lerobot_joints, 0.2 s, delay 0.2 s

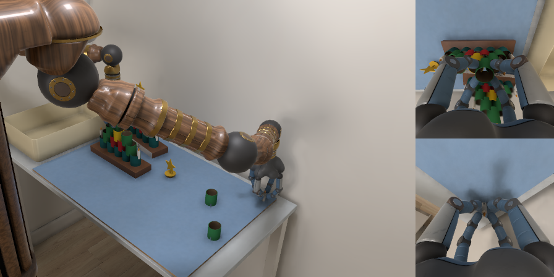R joints 47 63 -96 64 64 -70 22, 788 -401 48, 8 -3 -100, 100 2 8, 26, tips 0 -23 179, 22 0 179, 0 23 179, -23 0 179. L joints 58 67 -99 116 66 -92 14, 577 232 200, -1 0 -100, -70 72 1, 44, tips 0 31 178, 32 0 178, 0 -32 178, -32 0 178. Torso joints 448. Base. Camera -380 -985 1021, 69 52 -50, 63 -77 7
{"right_j1.pos": 46.8, "right_j2.pos": 63.3, "right_j3.pos": -95.6, "right_j4.pos": 64.1, "right_j5.pos": 64.2, "right_j6.pos": -70.4, "right_j7.pos": 21.6, "right_grip.pos": 13, "right_thumb_x.pos": 0.0, "right_thumb_y.pos": -22.6, "right_thumb_z.pos": 178.7, "right_index_x.pos": 22.1, "right_index_y.pos": 0.3, "right_index_z.pos": 179.1, "right_middle_x.pos": 0.3, "right_middle_y.pos": 22.7, "right_middle_z.pos": 178.8, "right_ring_x.pos": -22.6, "right_ring_y.pos": -0.5, "right_ring_z.pos": 179.3, "left_j1.pos": 58.3, "left_j2.pos": 67.3, "left_j3.pos": -99.3, "left_j4.pos": 116.2, "left_j5.pos": 65.7, "left_j6.pos": -92.3, "left_j7.pos": 13.6, "left_grip.pos": 22, "left_thumb_x.pos": 0.0, "left_thumb_y.pos": 31.3, "left_thumb_z.pos": 178.5, "left_index_x.pos": 31.8, "left_index_y.pos": 0.0, "left_index_z.pos": 178.3, "left_middle_x.pos": 0.1, "left_middle_y.pos": -32.0, "left_middle_z.pos": 178.3, "left_ring_x.pos": -31.6, "left_ring_y.pos": -0.2, "left_ring_z.pos": 177.9, "t1.pos": 448.5, "forward.pos": 0.0, "left.pos": 0.0, "turn_left.pos": 0.0}

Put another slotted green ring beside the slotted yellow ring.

{"right_j1.pos": 46.8, "right_j2.pos": 63.2, "right_j3.pos": -95.6, "right_j4.pos": 63.9, "right_j5.pos": 64.0, "right_j6.pos": -70.2, "right_j7.pos": 21.5, "right_grip.pos": 6, "right_thumb_x.pos": 0.0, "right_thumb_y.pos": -14.5, "right_thumb_z.pos": 179.0, "right_index_x.pos": 13.5, "right_index_y.pos": 0.3, "right_index_z.pos": 179.3, "right_middle_x.pos": 0.3, "right_middle_y.pos": 14.5, "right_middle_z.pos": 179.1, "right_ring_x.pos": -13.7, "right_ring_y.pos": -0.5, "right_ring_z.pos": 179.1, "left_j1.pos": 58.4, "left_j2.pos": 67.3, "left_j3.pos": -99.2, "left_j4.pos": 116.4, "left_j5.pos": 65.7, "left_j6.pos": -92.4, "left_j7.pos": 13.6, "left_grip.pos": 26, "left_thumb_x.pos": 0.0, "left_thumb_y.pos": 35.6, "left_thumb_z.pos": 178.5, "left_index_x.pos": 35.2, "left_index_y.pos": 0.0, "left_index_z.pos": 178.2, "left_middle_x.pos": 0.0, "left_middle_y.pos": -34.4, "left_middle_z.pos": 178.3, "left_ring_x.pos": -35.0, "left_ring_y.pos": -0.3, "left_ring_z.pos": 177.8, "t1.pos": 448.6, "forward.pos": 0.0, "left.pos": -0.1, "turn_left.pos": 0.0}
